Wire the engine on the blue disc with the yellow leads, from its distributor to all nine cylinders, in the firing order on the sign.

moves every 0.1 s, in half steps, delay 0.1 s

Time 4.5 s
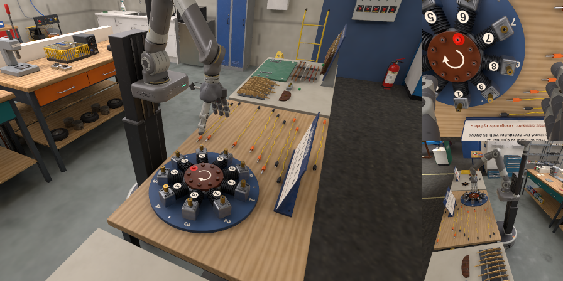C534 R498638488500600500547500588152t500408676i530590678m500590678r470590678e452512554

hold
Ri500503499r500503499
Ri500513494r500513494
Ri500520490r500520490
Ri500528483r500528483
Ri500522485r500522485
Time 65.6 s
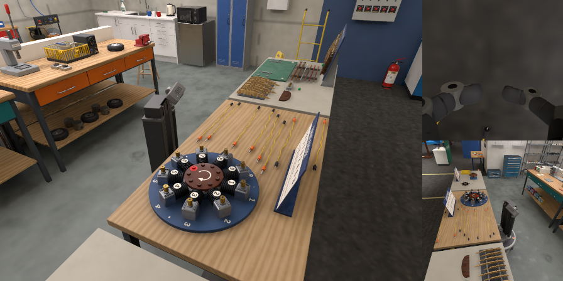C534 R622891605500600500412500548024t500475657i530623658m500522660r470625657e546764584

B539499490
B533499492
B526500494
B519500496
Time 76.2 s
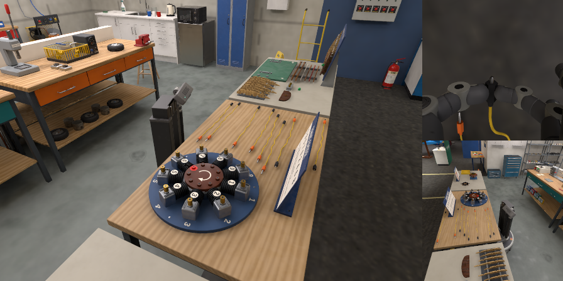C534 R618892598489599491434499575006t500483658i530595676m500512660r470595676e547766590

B446499514
B442499514
B439499516
B436499517
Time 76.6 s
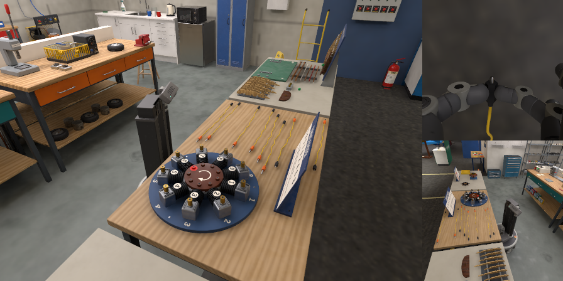C534 R593892609489599491430499572006t500483658i530595676m500512660r470595676e522766598

B433499519
B431499519
B429499520
B429499520
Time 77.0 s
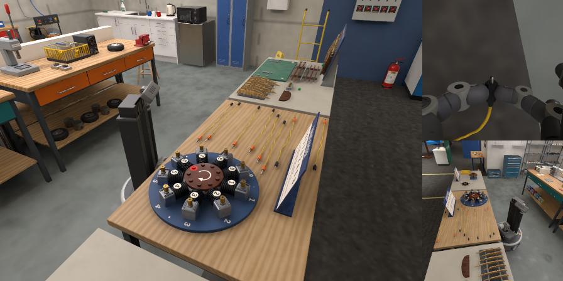C534 R562892621490599490426499567006t500483658i530595676m500512660r470595676e492766606

B429499520
B430499520
B432499520
B435499518
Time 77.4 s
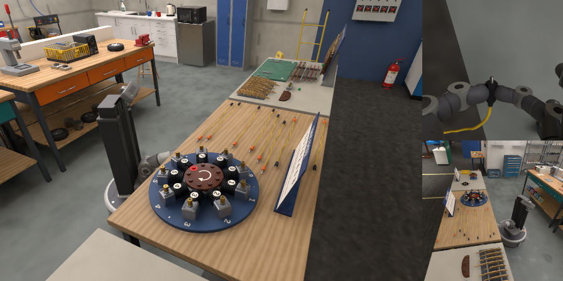C534 R530892632490599489422499563006t500483658i530595676m500512660r470595676e461766612

B437499517
B441499517
B446499515
B451499513
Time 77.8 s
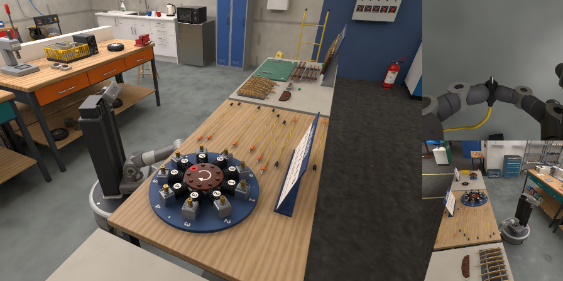C534 R502892640491599489419499559006t500483658i530595676m500512660r470595676e434766617

B456499512
B461499510
B467499508
B474499506
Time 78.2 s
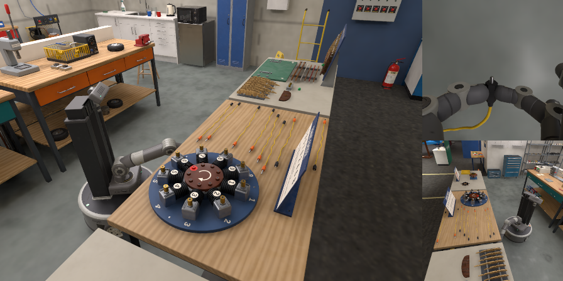C534 R483892644492599489417499556006t500483658i530595676m500512660r470595676e416766619

B481500504
B488500502
hold
hold
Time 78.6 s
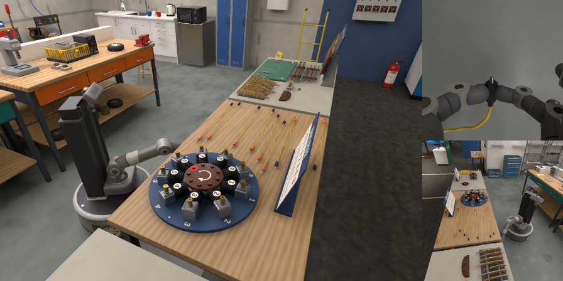C534 R477892645492599489417499555006t500483658i530595676m500512660r470595676e410766618

hold
hold
hold
hold
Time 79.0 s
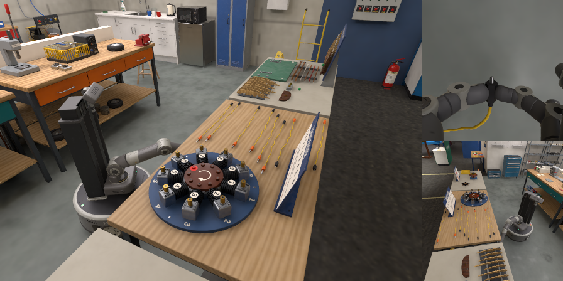C534 R477892645491599489417499555006t500483658i530595676m500512660r470595676e410766619

R487482506498498498500
R470462514496494498500
R459442523497492496500
R451434524495490495500
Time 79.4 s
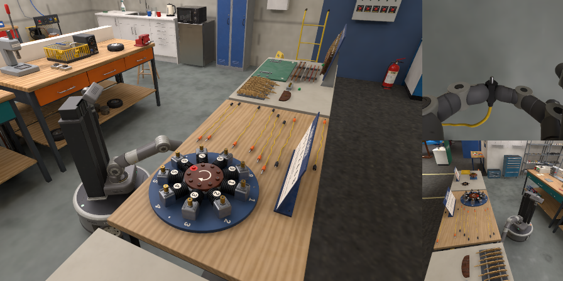C534 R472884648494599487414502552006t500483658i530595676m500512660r470595676e406756620

R448428526495490495500
R448430528495490495500
R452426526495492495500
R455424525494492497500
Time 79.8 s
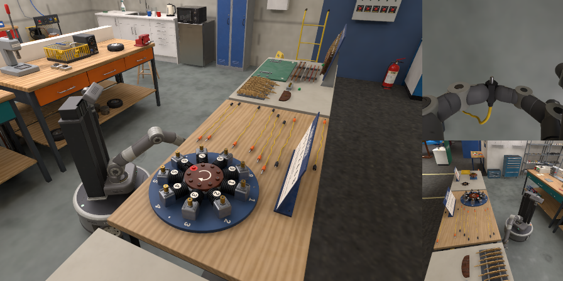C534 R461868654500598482411508545006t500483658i530595676m500512660r470595676e394740623

R459422521494492497500
R461420519494492497500
R465416518494492497500
R470416516492492497500
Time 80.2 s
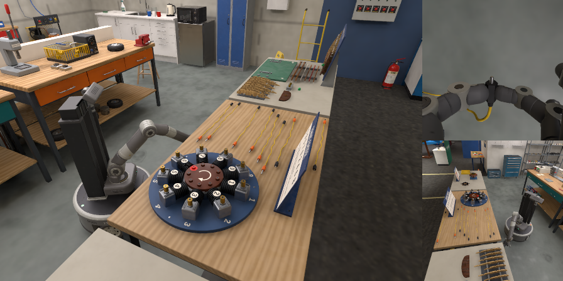C534 R452850658505598479409513539006t500483658i530595676m500512660r470595676e382728624

R474414515492494499500
R478412511494494499500
R483410510494494497500
R485412508492496499500
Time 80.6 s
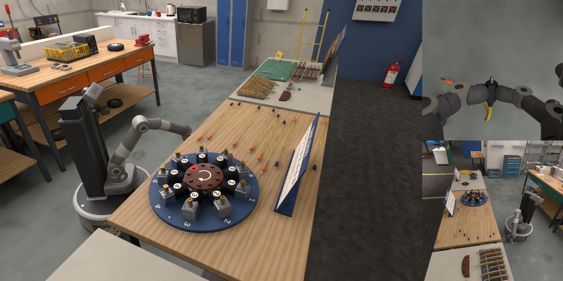C534 R447831660508596475407517533006t500483658i530595676m500512660r470595676e371720623

R489410507492496499500
R491410505494496499500
R491410505494496499500
R491412505492496497500
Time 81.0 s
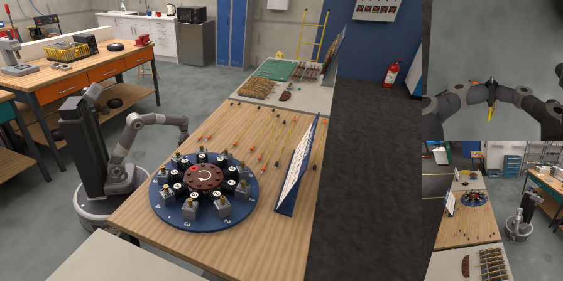C534 R445811662510595470406519529006t500483658i530595676m500512660r470595676e364716623

R491410505492496497500
R491410505492496499500
R491410505492496499500
R489412505494496497500
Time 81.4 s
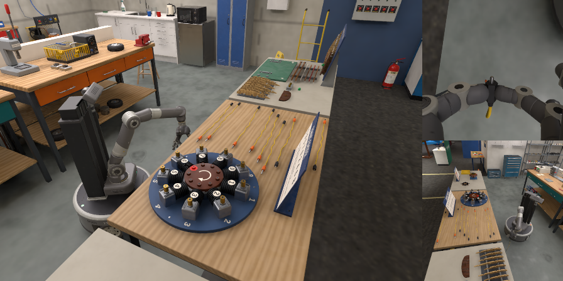C534 R443790662513593466406522525006t500483658i530595676m500512660r470595676e358713623

R489410505494496497500
R491414505492498497500
R493428505494498499500
R494444501496498499500
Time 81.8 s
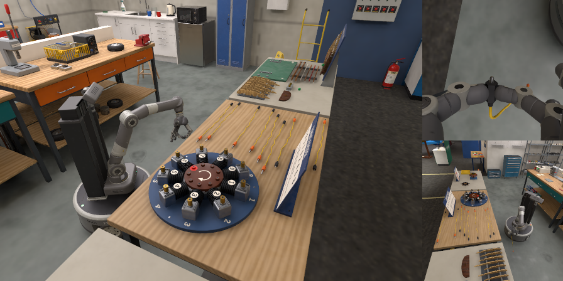C534 R440772664516591463406525521006t500483658i530595676m500512660r470595676e355712624

R498470502
R500490502
R500502500498500500500
hold
